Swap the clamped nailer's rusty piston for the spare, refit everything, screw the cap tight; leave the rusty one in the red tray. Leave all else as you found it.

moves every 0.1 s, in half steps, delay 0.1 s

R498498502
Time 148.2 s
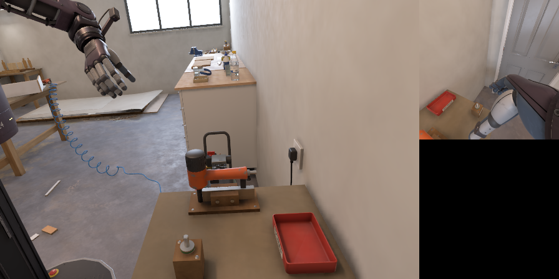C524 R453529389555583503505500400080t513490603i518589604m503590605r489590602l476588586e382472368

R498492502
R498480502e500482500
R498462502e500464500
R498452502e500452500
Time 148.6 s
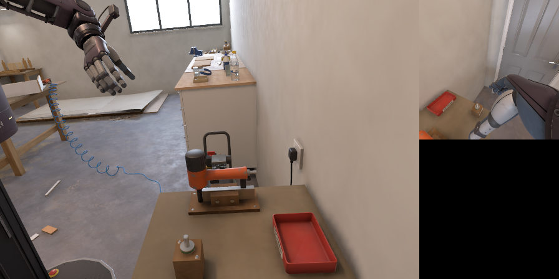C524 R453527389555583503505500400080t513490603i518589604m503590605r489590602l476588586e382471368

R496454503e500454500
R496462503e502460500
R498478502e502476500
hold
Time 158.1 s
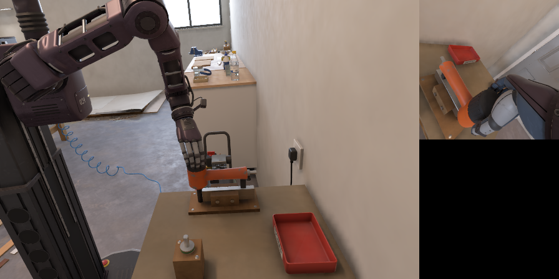C524 R485591410500600500532500405070t512498604i518580606m503581605r490581602l476582589e469494393

hold
Rt500505500m500495500r500495500
Rt500505500i500496500m500495500r500495500l501496501
Rt500505500m500495500r500495500l501496502
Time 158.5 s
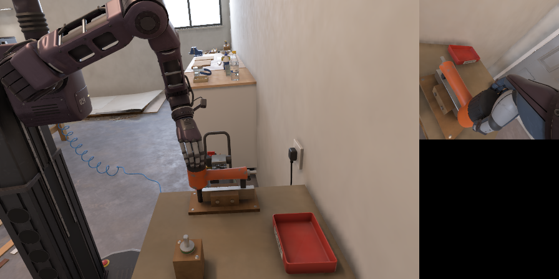C524 R485591410500600500532500405060t513503604i518576606m503576605r490576602l476580590e469494393

Rt500505500i500496500m500495500r500495500
Rt500505500i500496500m500495500r500495500l500492501
Rt500504500i500496500m500501500r500495500l500493501
Rt500499500i500496500m500501500r500495500
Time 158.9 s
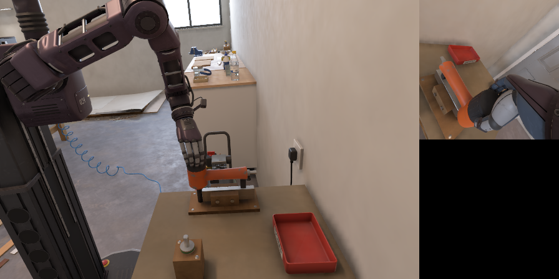C524 R485591410500600500532500405052t513507604i518572606m503572605r490570602l477572592e469494393

Rt500509500m500497500r500498500l500498500
Rt502527495i500487499m500491499
Rt504543486i499478496m500487497
R498498502500492500500t504546483i499475495m500486497r500499500
R498498500500476500500t504545482i499473494m500483496r500492499l500498500e500498488
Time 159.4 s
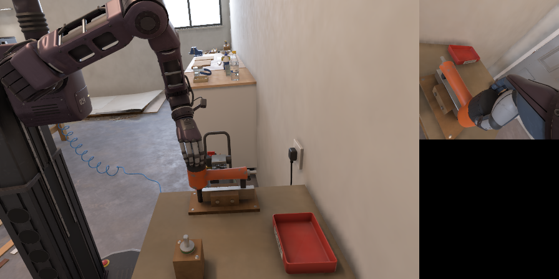C524 R485591410500600500532500405048t513510604i518571606m503572605r490568602l477569592e469494393

R498498498500466500500l500497500
R498498500500460500500i500472494e499500478
R500498502500442498500t498545482m502484497r501493499e499502464
R501498504500412500500r501496499e498508436
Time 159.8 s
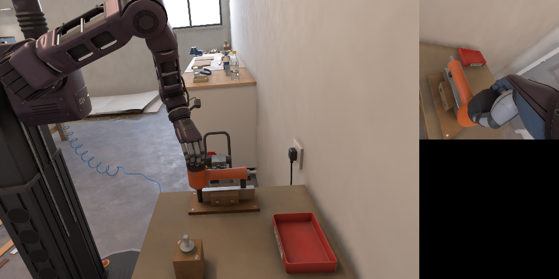C524 R485591410499600500550500413046t520511605i516571605m501570605r489563602l477566592e469494391

R501498504500390500500t494545482r501498500e493518404
R499500504500380500500t493545481e484530377
R498500502502378498500r501494499e469538357
R496500503502378500500e452540351
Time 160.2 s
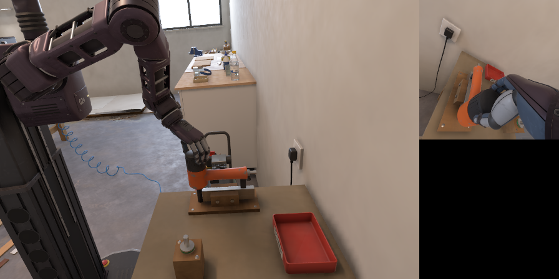C524 R484591410499600500593501464047t515511605i517570605m502571606r489565602l477566592e468497374

R496500501500380500500e439538361
R496500499500380500500e434534384
R498500498500392498500e444524415
R498500498502418500500e463514450
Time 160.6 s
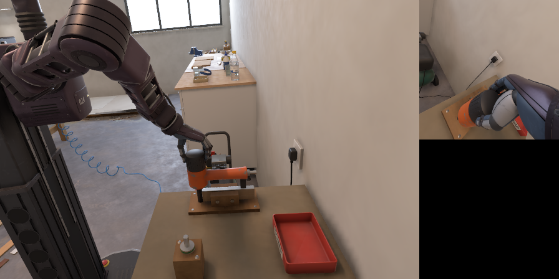C524 R484591410499600499590501544047t511510604i518570605m503571606r489566602l477566592e457504348

R500500500502440500500
R500500500500448500500
R500500500500450500500
R500500500500452502500t504546481i499475494m501484496
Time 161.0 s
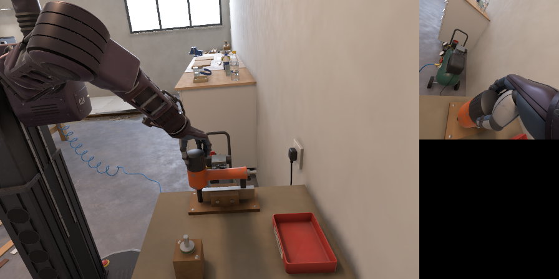C524 R483591410500600500558500581047t511510604i518569605m503571606r489566602l477566592e453505342

R502500500500456500500e502506502
R502500502500460498500
R500500502500460500500
R500500502500458500500e491558477
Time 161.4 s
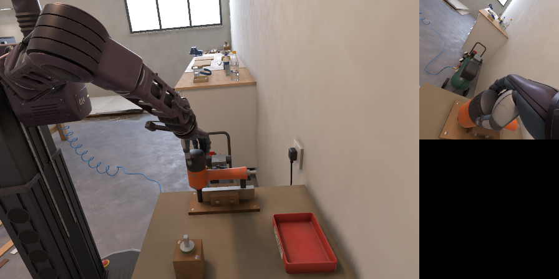C524 R483591409500600500531500595047t511510604i518569605m503571605r489566602l477566592e453506341

R500500502500452500500e494566483
R500500500500428500500
R502500500500400500500
R502500500500382502500
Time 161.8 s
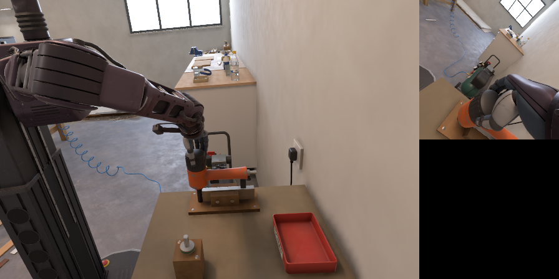C524 R483591409500600499496501600047t511510604i518569605m503571605r489566602l477566592e452518339

R502500500500380500500e556518569
R502500502500378500500e557506583
R500500502500378500500
R501500504498380500500
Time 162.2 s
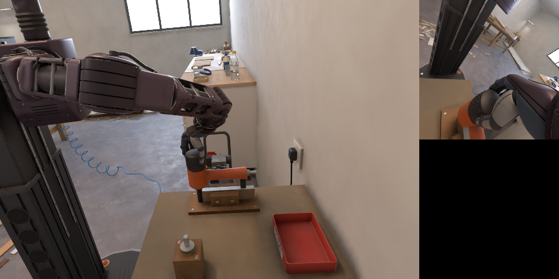C524 R484591408501600500425500566047t512510604i518569605m503571605r489566602l477566592e462522351

R501500504498380500500t504547482e550410635
R501498504498378500500e537396644
R501498504498378498500e519418631
R501498504498380498500e507452598
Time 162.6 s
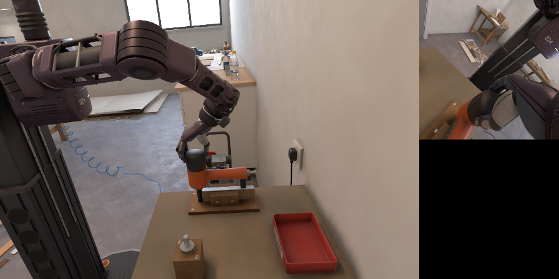C524 R485591408500600501401500489047t513509604i518569605m503570605r489565602l477566592e471510374

R500498502498388500500
R500498502496426501500e499484538
R498498502498466500500
hold
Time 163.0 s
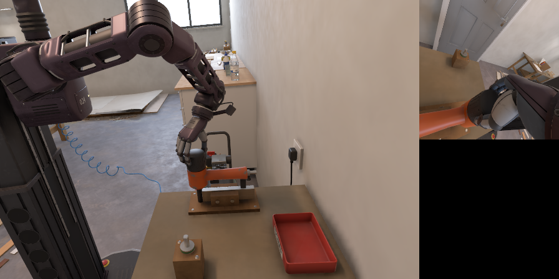C524 R485591409500600501432500427047t514510604i518569605m503570605r489565602l477566592e472503388

hold
Rt499537489i500481497m501489498r501495499
R496500503498502500500t499513499i500493500m500496500r500498500
Rt500499500i500501500m500501500r500501500l500501500
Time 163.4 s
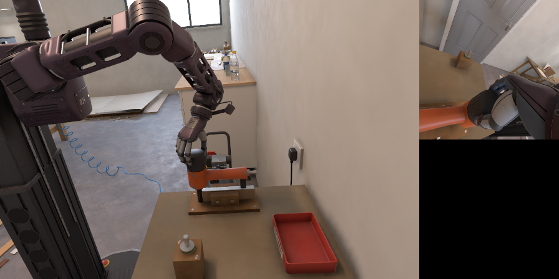C524 R485591409500600501434500425048t514509604i518569605m503570605r489565602l477566592e472502389

R496500503498510500500t501497500i499503500m500503500r500503500l500504500
R496500501500546500500t501496500i499505500m500505500r500505500l500505500
R496502501500586498500t500489499i500512500m500511500r500512500l500509499e501518462
R496504499500610498500t499492499i500510500m500507500r500510500e500532436
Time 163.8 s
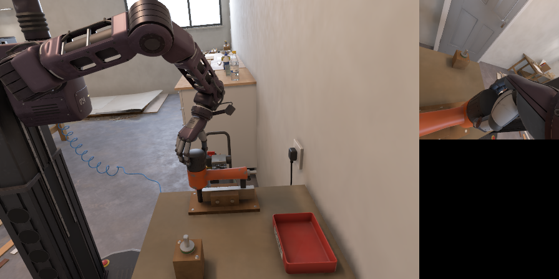C524 R485591409500600500425500434054t514506605i517573605m503573605r489567602l477569592e472503387

R496502499500614500500t499497500i500503500m500501500l500505499e492540412
R494502499500614502500t499502501i500496500m500496500e485546399
R494500501500616500500t499503501e474540395
R494500503500616500500e461542388
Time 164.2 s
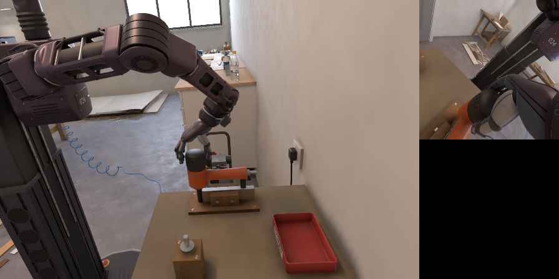C524 R484592408500600500400500505067t513499604i517579606m503578605r489577602l477576591e470511372

R495498505500616500500e448550384
R494498503500614500500t500501500e441544393
R496498503500616498500
R497498504500616498500
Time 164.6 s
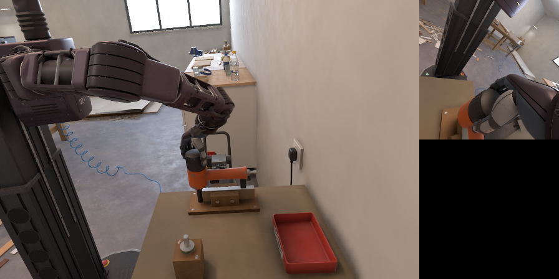C524 R484592409499600499434500575063t513501605i517577606m503576605r489577602l477576591e461519350

R497500506500612498500
R497498506502590498500
R499498506502568500500
R499498504502556500500
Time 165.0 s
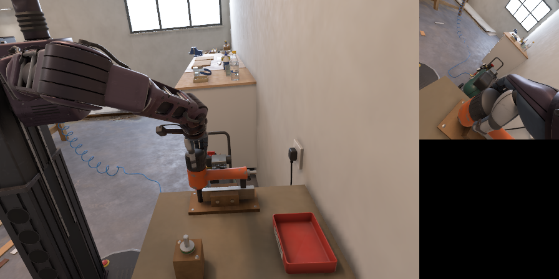C524 R484592409500600499503501600062t513502605i517577606m503576605r489577602l477576591e452516339

R499500504500552500500e496472501
R495498507500554502500e486510484
R497500506500560502500e478552473
R500500502500564500500e476568471
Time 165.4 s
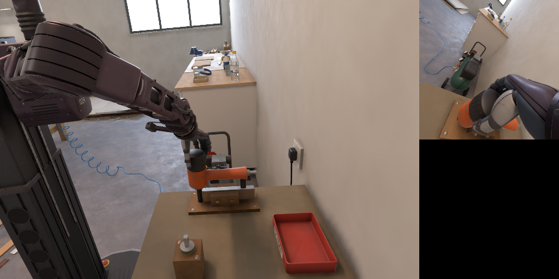C524 R483592410499600500539501592062t513502605i517577606m503576605r489577602l477576591e451512338

R504500499500570498500
R504498501500586498500
R505498505500604498500
R505498505500614498500
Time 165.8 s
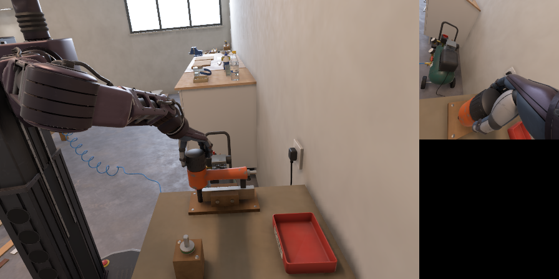C524 R484592410499600499578501562062t513502605i517577606m503576605r489577602l477576591e448524335

R503500508500614500500e568502574
R501500506500596500500
R502498502498578498500
R502498498498570498500e561378623
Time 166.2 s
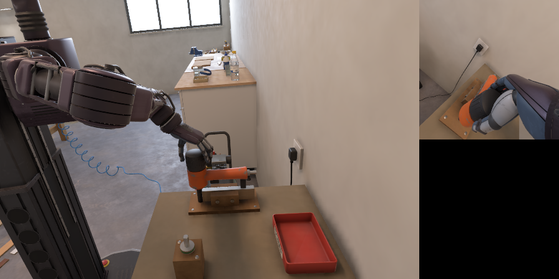C524 R484592411499600501600501493062t513502605i517577606m503576605r489577602l477576591e460524348

R503498496496580501500e546392631
R503498496496598503500e532418633
R501498496496610503500e519438627
R501496496498616500500e506444618
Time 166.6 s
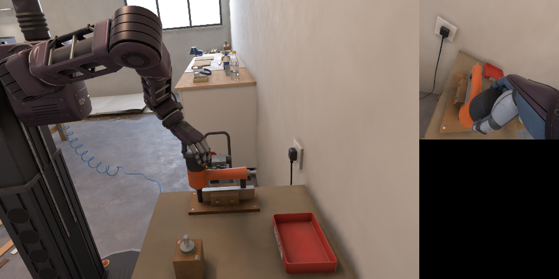C524 R485592410499600501581501442062t513502605i517577606m503576605r489577602l477576591e469505372

R500496498498594498500e501466583
R500496500498552498500
hold
hold
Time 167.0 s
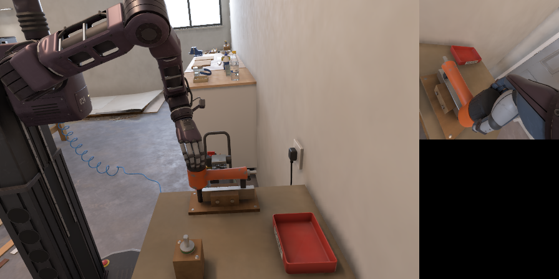C524 R485591410500600500533500406062t513502605i517577606m503576605r489577602l477576591e470498388

hold
R498498502500500500500t500503500i500496500m500495500r500495500l500495501
Rl500493501
Rt500503500i500496500m500495500
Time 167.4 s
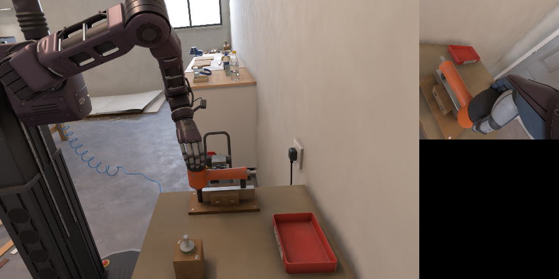C524 R485592409500600500532500405061t513502605i517576606m503576605r489577602l477575591e470498389

Rt500503500i500496500m500495500r500495500l500495500
Rt500503500i500496500m500500499r500495500l500496500
Rt500503500i500496500r500495500l500496500
Rt500498500i500496500m500501500r500495500l500496500
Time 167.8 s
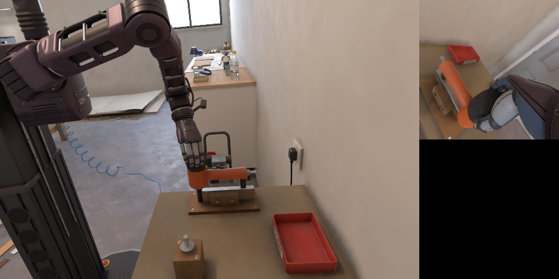C524 R485591409500600500532500405053t513506605i517571606m503572605r490569602l477567592e470498388

Rt500510500i500495500m500496500r500498500l500501500
Rt501523497i500488499m500492499r500499500
Rt502534492i500483497m500489498l500503500
R498498502500498500500i499483497
R498496500500486500500t502533492i499480497m501487498r500495499l500498500
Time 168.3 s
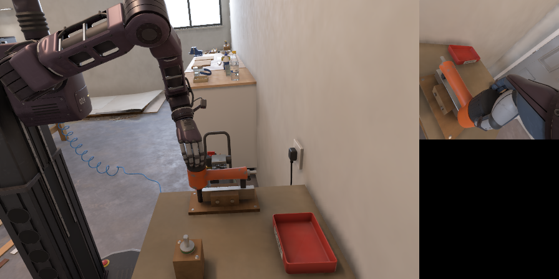C524 R485591410500600500532500405049t513509605i518570605m503571605r489567602l477567592e470498389

R498494500500466500500t502532492i499480497e494484497
R498492500500434500500
R498492502500406500500r501496500
R496492503500392500500e489496431
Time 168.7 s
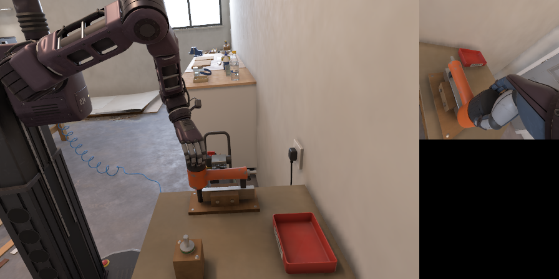C524 R485591410500600500554500416048t514509605i518569605m503570605r489565602l477565592e470496387

R495494505500388500500e488518391
R494494503502388500500e475532370
R494494503502386498500t500534492r500495499e459534358
R494494503502386498500e446534364
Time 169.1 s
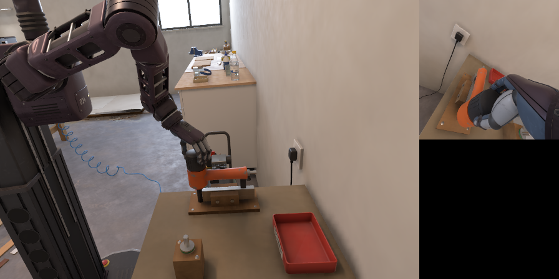C524 R485591410499600500597501476048t515508605i518569605m503570605r490564602l477565592e467498369

R494494503500386500500e437532375
R494494501500392500500t499533492
R494494499500400500500
R494494499502418500500
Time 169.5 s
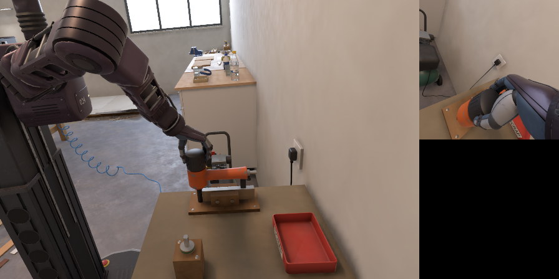C524 R484591410499600499586501551048t515509605i518569605m503570605r489564602l477565592e456504347

R494494501502440500500t498533491
R496494501502452500500
R496494501500458502500
R496494501500458502500
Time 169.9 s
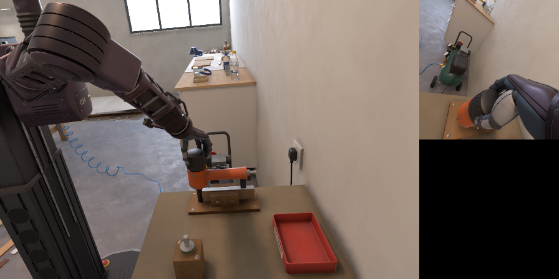C524 R484591410500600499553501585048t513509605i518569606m503571606r489564602l477565592e452506341

R498494500500458500500e499512496
R498494500500452500500
R498494500502446500500e488570473
R498494500502444502500e494570483
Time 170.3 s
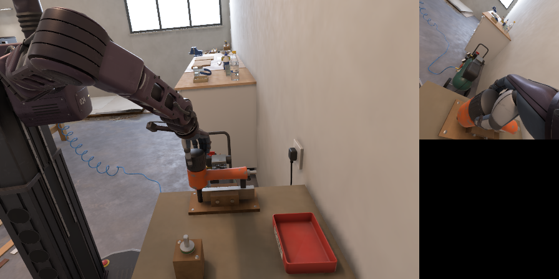C524 R484591409500600499525501597048t513509605i518570606m503571606r489565602l477565592e452509340

R498494498500436502500
R498494498500414500500
R498494498500396500500
R500494498500388500500e551516562
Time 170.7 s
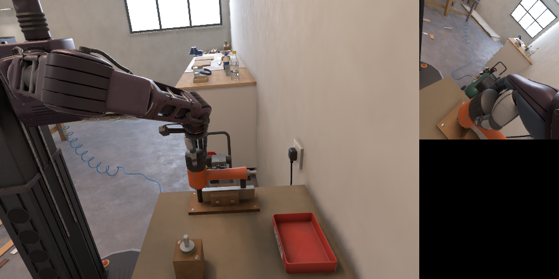C524 R484591409500600500479501598048t513509605i518569606m503571606r489565602l477565592e453520340

R500494498500386500500e556498575
R500494500500386500500
R500494500498386500500
R500494502498386500500e547432613
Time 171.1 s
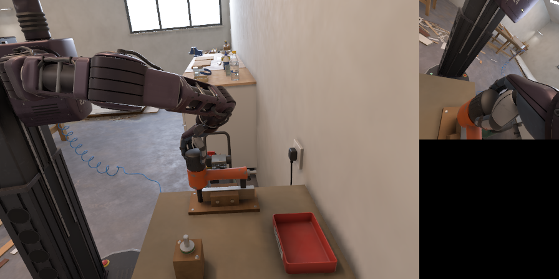C524 R484591408500600501416500555048t512509605i518569606m503571606r489565602l477565592e464522354

R500494502500386498500e540398634
R502494502500388498500e523406630
R502494502500388498500e510438606
R502494502498386498500e502460576
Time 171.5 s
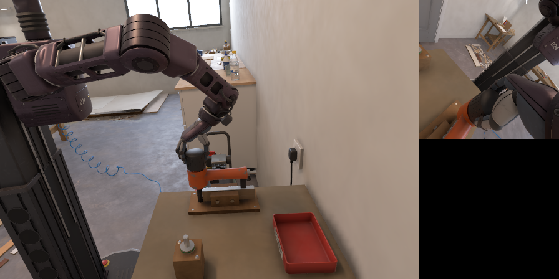C524 R485591408500600501402500480048t513509605i518569606m503570606r489564602l477565592e471508377

R500494502500402500500e499472551
R498494502500444500500
R498494500500480500500
hold
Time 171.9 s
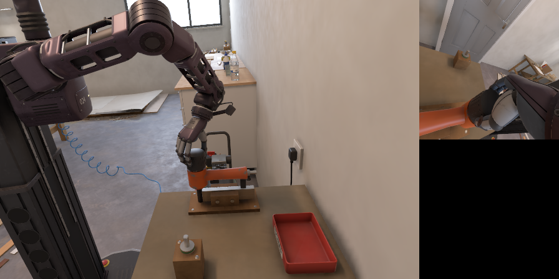C524 R485591409499600500433500426048t512508605i518569606m503570606r489564602l477565592e472502389

hold
Rt500521497i499489499m500493499r501497500
R498494502500502498500t500504500i500498500m500499500r500499500
Rt500498500i500502500m500502500r500502500l500502500
R498494502500510500500t500496500i500504500m500504500r500504500l500504500
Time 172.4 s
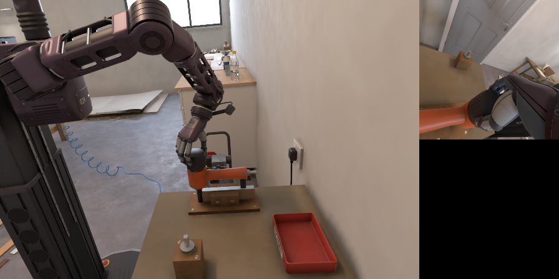C524 R485591408500600500434500425050t512508605i518569606m503571606r489565603l477565592e472502389

R496496501500546500500t500491499i500508500m500508500r500509500l500508500
R494502501500586500500t501492499i500509499m500508499r501512499l500509499
R494504501500610500500t501496500i500504500m500503500r501509500
R496504501500616500500t501501501i500500499m500499500r501504500e493538418
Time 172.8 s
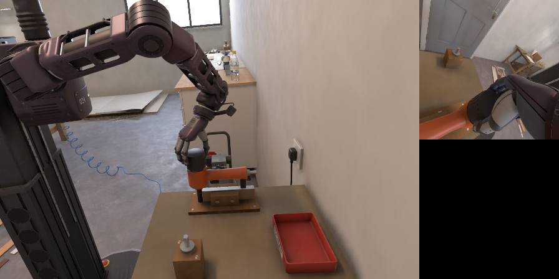C524 R485590409500600500415500448065t512500604i518577606m503578606r489573602l477573592e472504385

R494502501500616500500i500498500l500502500e482540397
R494500501500616500500t500503500e473548387
R492498503500616500500e460544384
R494500503500616500500l500501500e448550384
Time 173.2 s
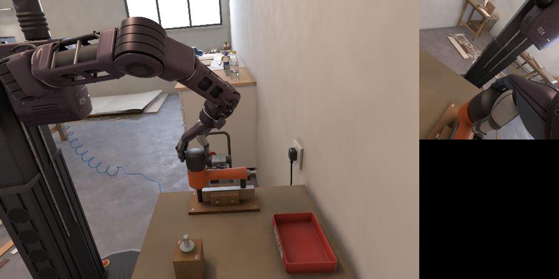C524 R484591408500600500403500525063t513501605i518577605m503577606r490577602l477577591e469512367

R494498503500616498500e441540393
R496498503500616498500
R497498504502616498500
R497500506502610498500
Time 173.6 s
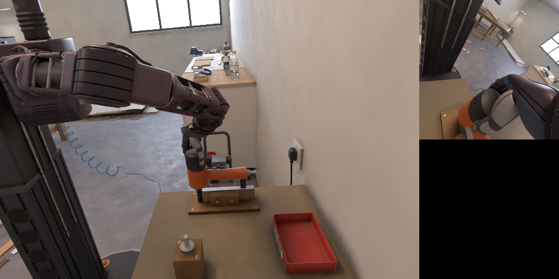C524 R484591408500600499451501587062t513502604i518577605m503577606r490577602l477577591e458519346

R497498506502590500500
R497498506502568500500
R499498504500554500500
R499498504500552500500e496470503
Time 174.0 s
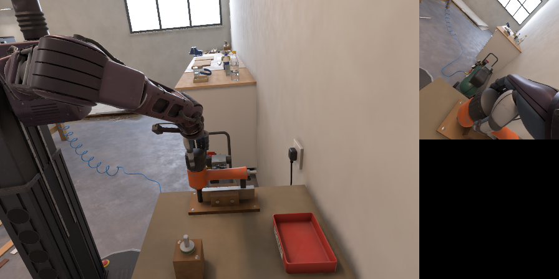C524 R484591409500600500513500599062t513502604i518577605m503577606r490577602l477577591e451514338

R497498504500554502500e489506489
R495500507500558502500e478546471
R499500504500564500500e476570469
R504500501500568498500
